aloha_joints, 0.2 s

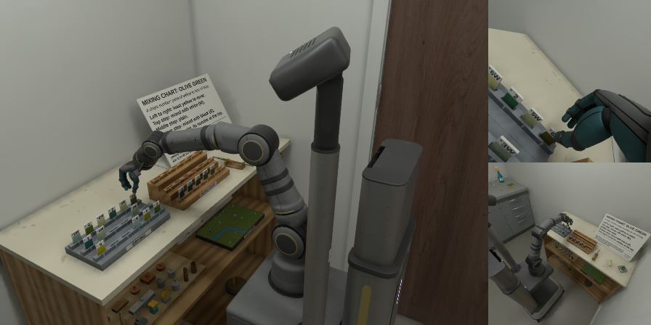R joints 4 17 13 87 -16 33 17, 601 64 891, 11 0 -99, 99 0 11, 16, tips 13 25 105, 17 54 105, 3 54 105. Torso joints 348. Base. Camera -280 794 1535, 47 -75 -46, -86 -51 -3
[0.065, 0.301, 0.228, 1.526, -0.282, 0.581, 0.304, 0.20, 0.013, 0.025, 0.105, 0.017, 0.054, 0.105, 0.003, 0.054, 0.105, 0.348, 0.000, 0.000, 0.000]

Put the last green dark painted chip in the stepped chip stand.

[0.061, 0.308, 0.220, 1.562, -0.294, 0.538, 0.318, 0.20, 0.013, 0.024, 0.105, 0.017, 0.054, 0.105, 0.003, 0.054, 0.105, 0.348, 0.000, 0.000, 0.000]
